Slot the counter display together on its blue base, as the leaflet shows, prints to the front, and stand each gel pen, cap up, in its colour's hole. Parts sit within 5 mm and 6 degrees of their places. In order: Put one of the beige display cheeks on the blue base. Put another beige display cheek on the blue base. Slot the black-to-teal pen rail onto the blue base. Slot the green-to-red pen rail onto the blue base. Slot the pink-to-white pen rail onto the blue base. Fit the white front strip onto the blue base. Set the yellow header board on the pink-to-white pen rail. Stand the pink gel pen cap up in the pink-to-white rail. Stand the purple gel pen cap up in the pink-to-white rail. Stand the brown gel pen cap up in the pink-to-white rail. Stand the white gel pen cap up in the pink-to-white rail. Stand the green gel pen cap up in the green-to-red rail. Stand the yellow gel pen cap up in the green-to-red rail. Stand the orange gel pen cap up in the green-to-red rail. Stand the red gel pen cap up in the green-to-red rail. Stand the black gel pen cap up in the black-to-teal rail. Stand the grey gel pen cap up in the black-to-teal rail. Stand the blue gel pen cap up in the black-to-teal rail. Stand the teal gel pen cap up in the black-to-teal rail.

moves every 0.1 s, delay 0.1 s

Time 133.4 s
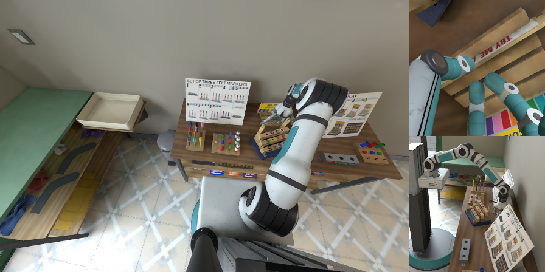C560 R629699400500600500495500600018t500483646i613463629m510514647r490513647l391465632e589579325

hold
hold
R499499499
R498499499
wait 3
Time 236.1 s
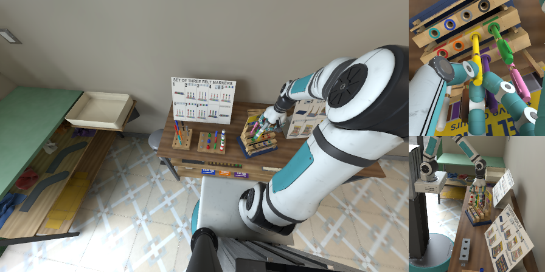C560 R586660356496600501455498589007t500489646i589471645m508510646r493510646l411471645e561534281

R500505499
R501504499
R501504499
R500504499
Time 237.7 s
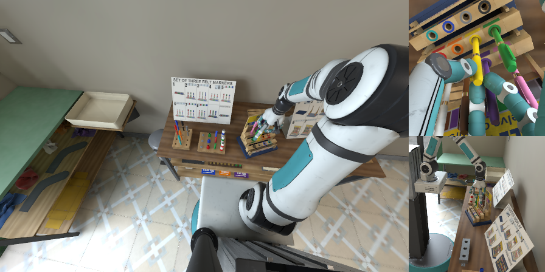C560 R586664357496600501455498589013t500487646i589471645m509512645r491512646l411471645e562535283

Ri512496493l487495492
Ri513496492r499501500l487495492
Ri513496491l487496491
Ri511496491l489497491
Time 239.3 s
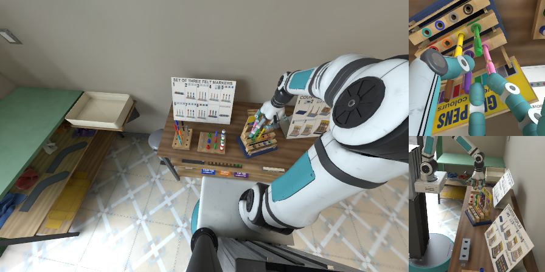C560 R578649354497600501455498589020t500482647i613463629m511515647r489515646l387464629e557531272

R443509485
R440510486501500500500
R439510488
R439510491501500501500
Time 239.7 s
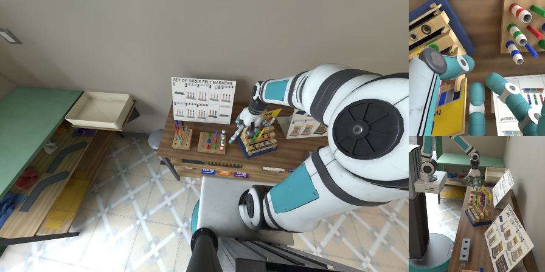C560 R551653348497600503455496589021t500481646i613463629m511515647r489515646l387464629e553530265

R439511495
R439511498501500502500
R438511501
R438511505501500501500
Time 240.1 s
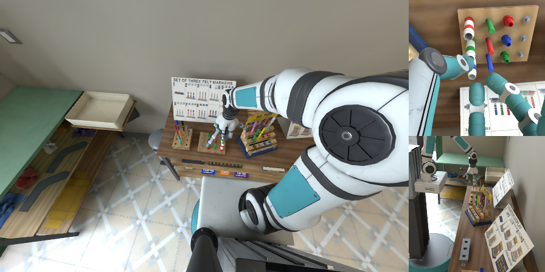C560 R527658346497600504455495589021t500481646i613463629m511515647r489515646l387464629e549531267

R439511509
R440511512501500501500
R440510514
R441510517501500502500
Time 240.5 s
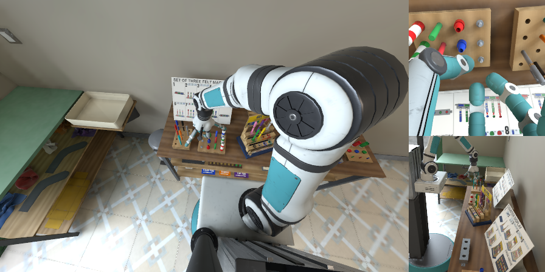C560 R497663350498600505455494589021t500481646i613463629m511515647r489515646l387464629e540534278

R442510520
R447510520501501501500
R455508518
R468505513502500501500
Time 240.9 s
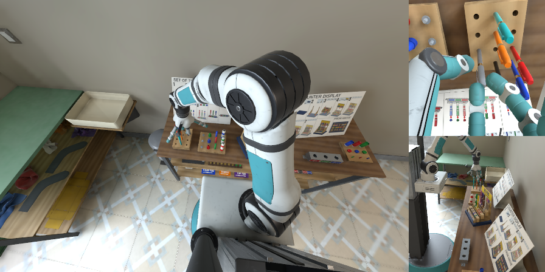C560 R473668357497600506456494590021t500481646i613463629m511515647r489515646l387464629e526541290

R481503507
R492501503
hold
R501499500
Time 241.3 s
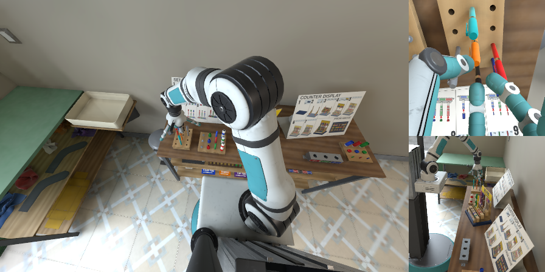C560 R465669360497600507456492589021t500481646i613463629m511515647r489515646l387464629e520545294

hold
hold
R501503499
R501507499
R500512499
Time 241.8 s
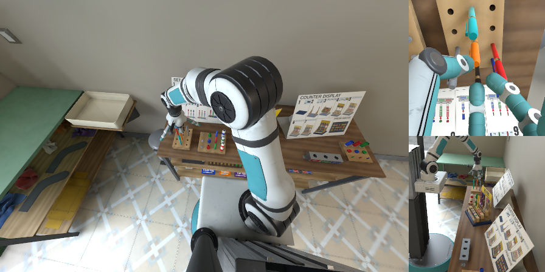C560 R465671361496600507456492589021t500481646i613463629m511515647r489515646l387464629e520546294

R500515499
R501514499
R501509499
R501504498
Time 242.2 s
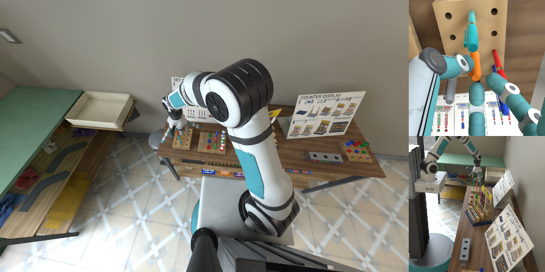C560 R465676361497600507456492589021t500481646i613463629m511515647r489515646l387464629e518548296

hold
hold
Rt500501500m499498499
Rt500504500m497495499r502497500
Rt500505500
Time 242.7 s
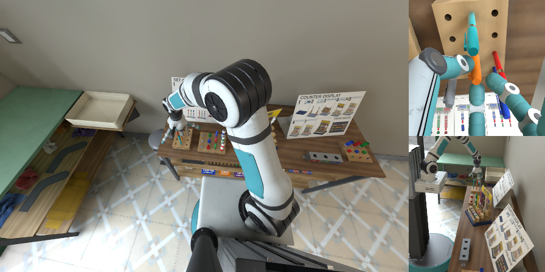C560 R465678360496600507456492589020t500482646i613463629m510514647r490514646l387464629e518548297

Rt500505500m497496500r502497500
Rt500505500m497497500r503496500
hold
Rt500503498i499500501m498498498r502498498l501500501
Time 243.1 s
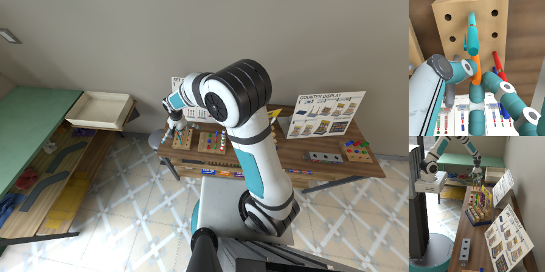C560 R465678360496600507456492589010t500488647i613463629m507510647r492511647l387464629e518548297

Rt500506495i497501503m496495496r503495496l505501504
Rt500509494i493502506m495493495r505493495l506502505
Ri493502506l506502505
Ri493502506r505494496l506502505
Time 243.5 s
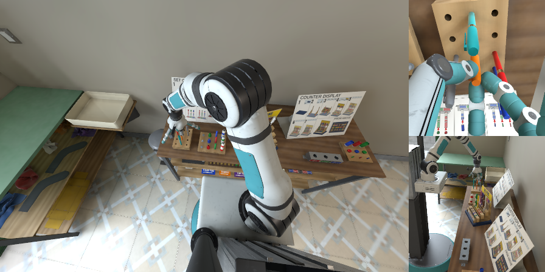C560 R465678360496600507456492589007t500489645i609465633m506509646r492510646l392465633e518548297

Ri494502505l506502505
Ri494502505l506502504
R501498499l506502504
R501493499l506502504
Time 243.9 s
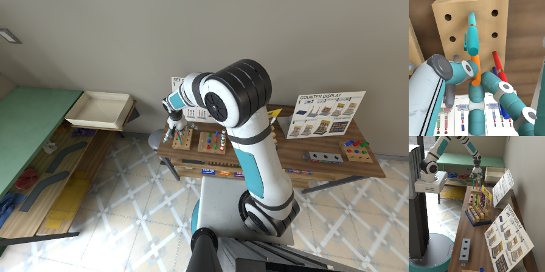C560 R465678360496600507456492589007t500489645i602467639m506509646r492510646l399467639e518548297

R501487499l507502504
R501480499l507502504
R502475499
R505473498l504502502
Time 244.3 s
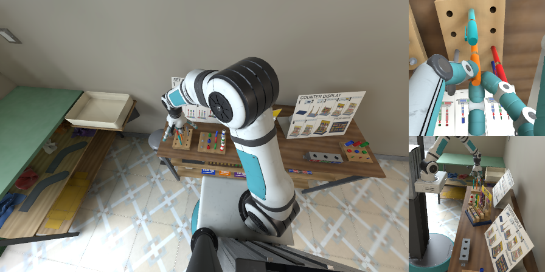C560 R465671360496600507456492589007t500489645i600467640m506509646r492510646l406469643e519546295

R508474497
R513478495500501500500
R519481493499502500500l502500501
R528482490499503500500
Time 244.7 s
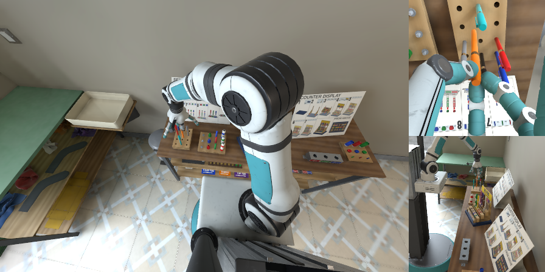C560 R469661359496600507457492590007t500489645i600467640m506509646r492510646l409471645e524542290

R538483488500503500500
R548482484500504500500
R554481483500505500500
R556480484500505500500
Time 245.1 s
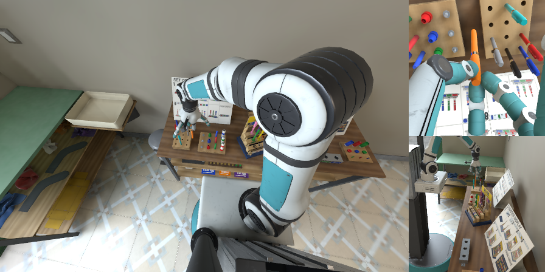C560 R487654354496600507462492592007t500489645i600467640m506509646r492510646l411471645e535535281

R557480485500505499500
R558480487500505499500
R558480490499505499500
R558480494499505499500
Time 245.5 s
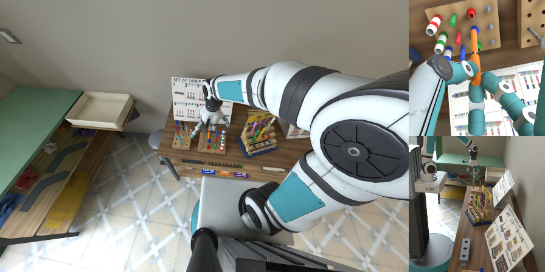C560 R509646349496600508468491594007t500489645i600467640m506509646r492510646l411471645e548530265

R559480497500505499500
R560480499500505499500
R559480501500505499500r506494495
R559481504500505499500
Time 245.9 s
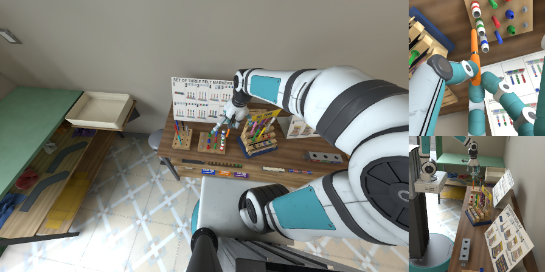C560 R537637348497600508476492597007t500489645i600467640m506509646r492510646l411471645e553530253

R559481506499505499500
R559480509499505499500
R559481512500505498500
R559481514500505498500
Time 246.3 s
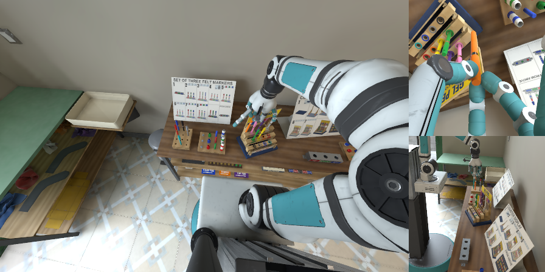C560 R559630350497600507482492598007t500489646i600467640m507509646r493510645l411471645e552530251

R559482515500505499500
R557490515500505499500
R553501514500505499500
R538515510
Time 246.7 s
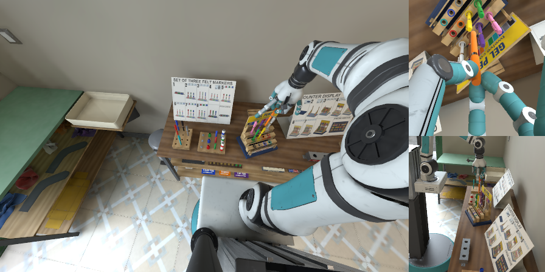C560 R587623357498600508490492599007t500489646i600467640m507509646r493510645l411471645e554530260

R521526506500502499500
R509531502
R503531500
R500530500
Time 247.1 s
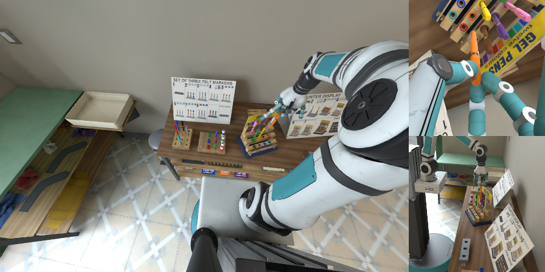C560 R595635359499600507493493599007t500489646i600467640m507509646r493510645l411471645e558531269

R500530499
R500529499
R500529499
R500523499
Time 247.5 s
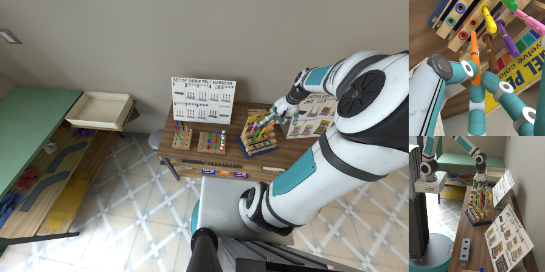C560 R595648360499600507493493599007t500489646i600467640m507509646r493510645l411471645e560532275

R500517499
R501508499
hold
R500499499
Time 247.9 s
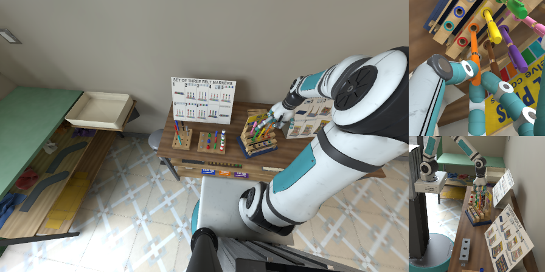C560 R595655359499600507493493599007t500489646i600467640m507509646r493510645l411471645e562533278

hold
hold
R499500499499500500500
R498500498
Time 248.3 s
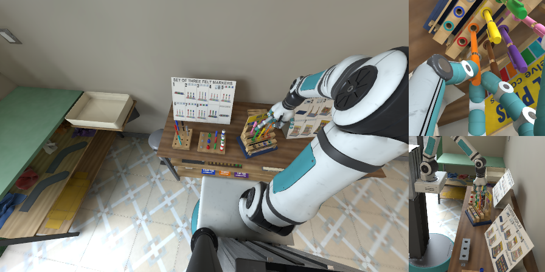C560 R595655360499600507493493599007t500489646i600467640m507509646r493510645l411471645e562533278

R499502499499500500500
R500504499
R500505499m496493496r504494496
R500505498
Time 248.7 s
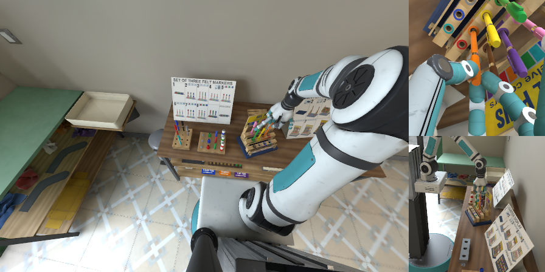C560 R594656359499600506493494600007t500489646i600467640m507509646r493510645l411471645e562534280

R500505498
R500505499
R500505499
R501505499
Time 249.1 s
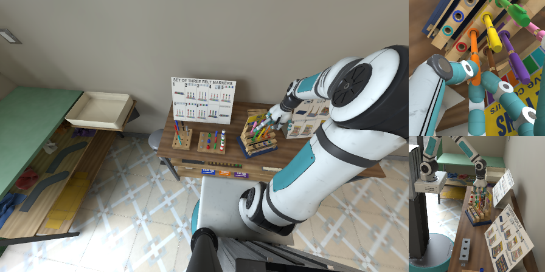C560 R594659359499600506493494600007t500489646i600467640m507508646r493510645l411471645e563534281

R501505499
R500505499
R500504499
R500504499
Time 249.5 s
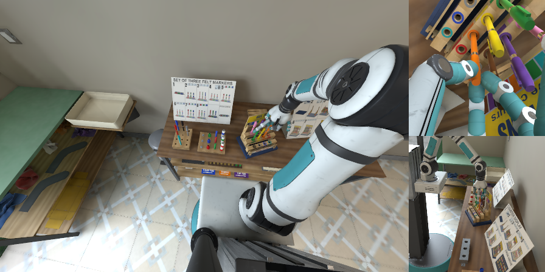C560 R594661359499600506493494600007t500489646i600467640m507508646r493510645l411471645e563535282

R500505498
R500505498
R501503499
hold
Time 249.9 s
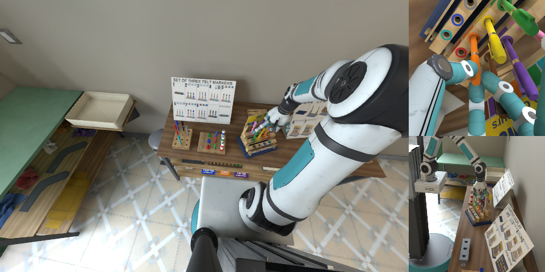C560 R594663359499600506493494600007t500489646i600467640m507508646r493510645l411471645e564535284

hold
Rt500507496m496495496r504495497
Rt500503499m498498499r502498499
Rt500499500m501500500r500501500
Rm501500500
Rm501501500r499501500
Rt500499500
Rt500498500m501502500r498502500
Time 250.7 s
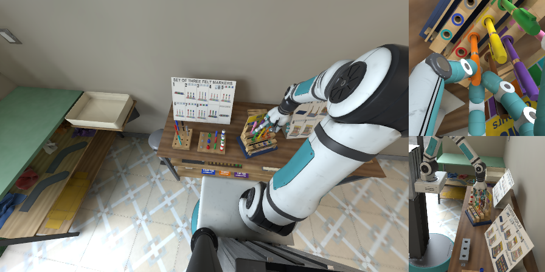C560 R594664359499600506493494600010t500487646i600467640m508509646r492511646l411471645e564535284

Rt500496500m501502500
Rt500497500i502499499m502503500l497499499
Ri507498495m502503500l487496493
Rt500499500i506498495r499501500l484495490
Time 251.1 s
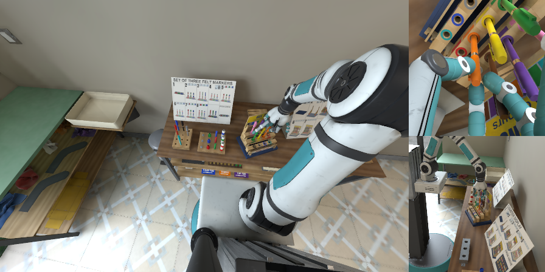C560 R594664359499600506493494600016t500483646i601467639m509512646r490513646l409470645e564535284

Ri504499497m501502501r499501501l485495489
Rt500499501i509497493l488496490
Rr500501501l492498493
Rl495499495
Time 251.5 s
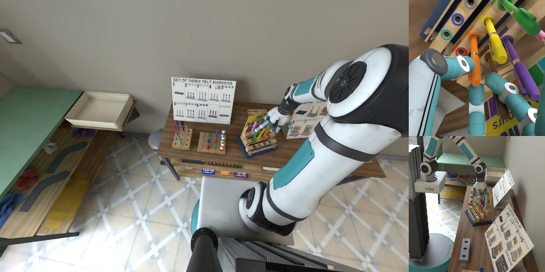C560 R594664359499600506493494600019t500483646i605466636m510514647r489514646l393465634e564535284

Rl497499498
R500494499i503499497
R500488499
R500480499
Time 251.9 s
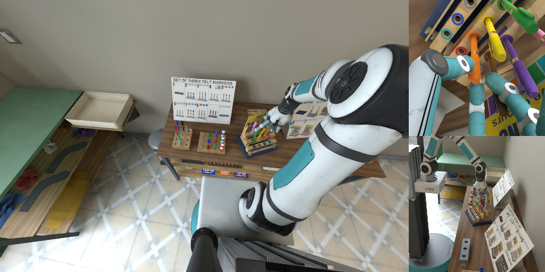C560 R594662359499600506493494600020t500482647i611464631m511514647r489514647l387463629e564535283

R500474499
R498470498
R494471498i503499497
R488475497
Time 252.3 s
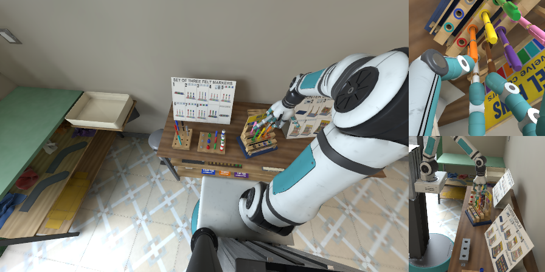C560 R593652359499600506493494600020t500482647i611464631m511514647r489514647l388463629e561533277

R481480495m500501500
R473488494t500499500r500501500
R467495493499501501500
R458503491
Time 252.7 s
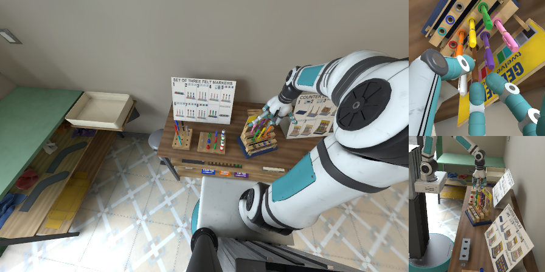C560 R583644357499600506493494600020t500482647i612464630m511515647r490515647l388463629e557531270

R449507490499501500500
R444509490
R443510491500501501500
R443510493499501501500
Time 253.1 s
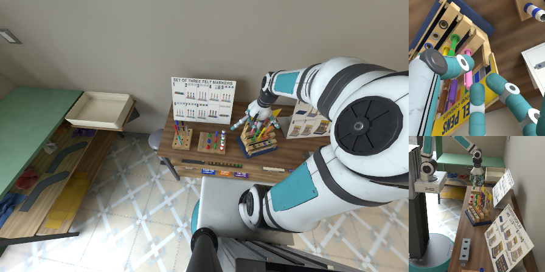C560 R564646354500600505494495600021t500481647i612464630m511515647r489515647l388463629e553530265

R442510496499501501500
R442511499
R442511500500501501500
R442511503499501501500
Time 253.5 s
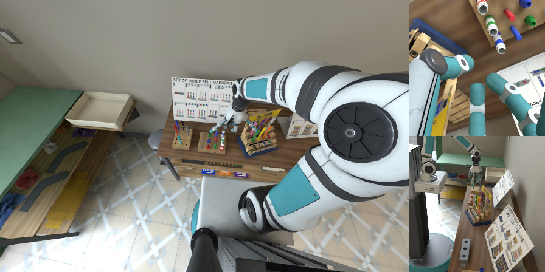C560 R535652352500600504496496600021t500481647i612464630m511515647r489515647l388463629e551530267

R442510505
R443510507499501501500
R443510510
R443511512500501502500
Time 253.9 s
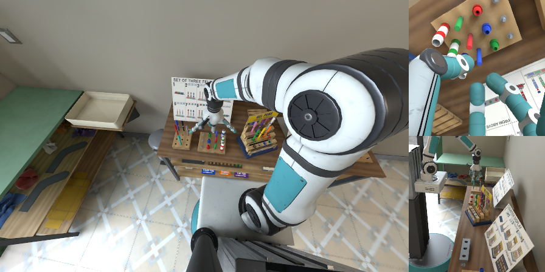C560 R510657354501600502498498600021t500481647i612464630m511515647r489515647l388463629e544533276

R443511514500501502500
R444510517500501501500
R445510519500501501500
R446510520499501501500
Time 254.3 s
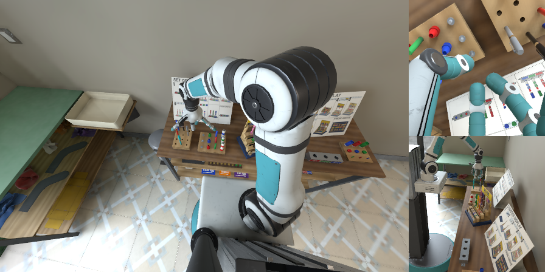C560 R487661359501600501499499600021t500481647i612464630m511515647r489515647l388463629e532539288

R447510521
R452509519500501501500
R459509515
R474510510
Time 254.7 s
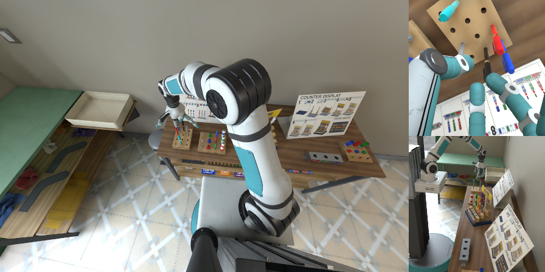C560 R462666368501600500501500600021t500481647i612464630m511515647r489515647l388463629e518549299

R489511504500500501500
R498507501
hold
R501499499
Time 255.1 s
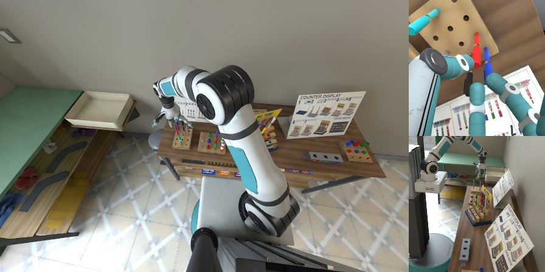C560 R457670370500600500501500600021t500481647i612464630m511515647r490515647l388463629e513555303

hold
hold
R501502499
R502506499
R502511499
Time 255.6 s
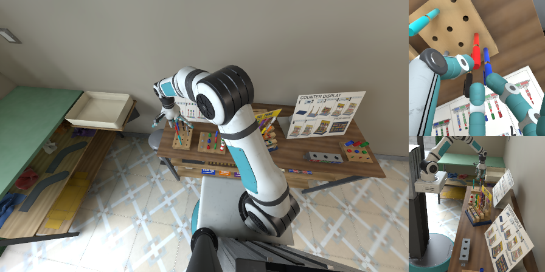C560 R457671370500600500501500600021t500481647i612464630m511515647r490515647l388463629e513555303

R501514499
R501513499
R501508499
R501504499
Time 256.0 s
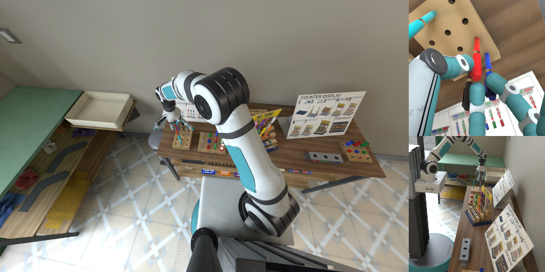C560 R457677370500600500501500600021t500481647i612464630m511515647r490515647l388463629e512557305

hold
hold
Rt500502500i501500499m499499500r501498500
Rt500505500m497496500r503496500
Rt500506500m497495500r503495500
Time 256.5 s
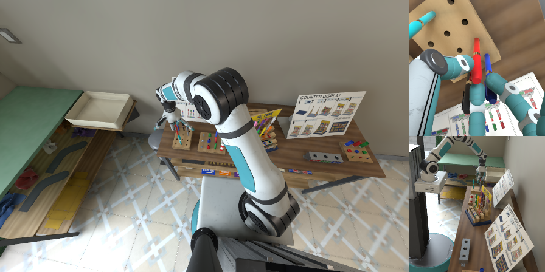C560 R457678370500600500501500600020t500482647i612464630m510515647r490515647l388463629e512558305

Rt500506500m497495500r503495500
Rt500503499m498497499r502497499
Rt500506497i500499500m496495497r504495497l501501501
Rt500510494i497501503m494493495r505493495l505502504
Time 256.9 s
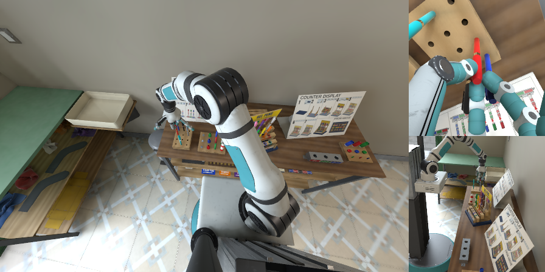C560 R457678370500600500501500600010t500487647i611464631m508510647r493510647l388463630e512558305

Rt500511494i494502505m494492495r506492495l506502505
Ri492503506m494492495r506492495l506502505
Ri493502505l506502505
Ri494502505l506502505
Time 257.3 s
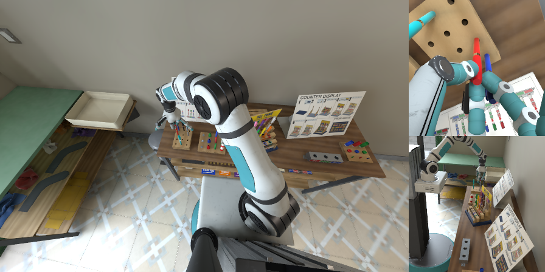C560 R457678370500600500501500600007t500489646i604466637m507510647r493509646l394466635e512558305

R501498499i494502504l506502504
R501493499i494502504m495493495r505493495l506502504
R501487499i496501502l506502504
R501475499t500509495i496501502l507502504
